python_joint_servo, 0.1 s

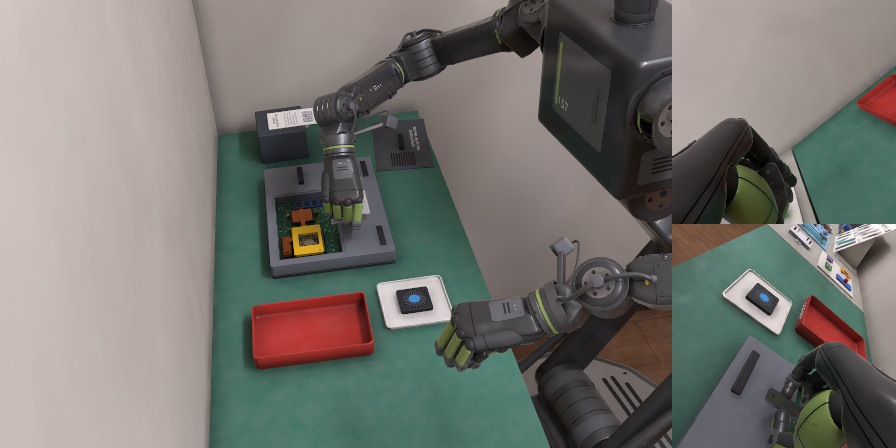R joints 47 49 -55 98 -91 65 135, 452 -165 848, 1 1 -100, 18 98 2, 4, tips 17 30 106, 19 55 107, 7 45 63, -10 43 56, -22 42 51. L joints 35 98 -52 127 33 -18 58, 447 341 977, 40 -12 -91, -88 25 -42, 0, tips 22 -44 81, 17 -48 125, 6 -44 74, -10 -40 66, -22 -39 60. Torso joints 416. Base. Camera 727 1036 1769, -16 -79 -60, -96 25 -8
right.servo_j([0.816, 0.854, -0.953, 1.717, -1.592, 1.132, 2.364])
right.gripper.move(0.004)
right.move_thumb(0.017, 0.030, 0.106)
right.move_index(0.019, 0.055, 0.107)
right.move_middle(0.007, 0.045, 0.063)
right.move_ring(-0.010, 0.043, 0.056)
right.move_little(-0.022, 0.042, 0.051)
left.servo_j([0.606, 1.702, -0.916, 2.210, 0.579, -0.316, 1.016])
left.gripper.move(0.000)
left.move_thumb(0.022, -0.044, 0.081)
left.move_index(0.017, -0.048, 0.125)
left.move_middle(0.006, -0.044, 0.074)
left.move_ring(-0.010, -0.040, 0.066)
left.move_little(-0.022, -0.039, 0.060)
torso.move(0.416)
base.move(0.000, 0.000, 0.000)

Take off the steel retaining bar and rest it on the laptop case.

right.servo_j([0.786, 0.840, -0.973, 1.752, -1.639, 1.093, 2.407])
right.gripper.move(0.001)
right.move_thumb(0.017, 0.032, 0.105)
right.move_index(0.020, 0.051, 0.105)
right.move_little(-0.021, 0.041, 0.052)
left.servo_j([0.605, 1.701, -0.915, 2.210, 0.580, -0.317, 1.015])
left.move_thumb(0.022, -0.045, 0.080)
left.move_little(-0.022, -0.038, 0.060)
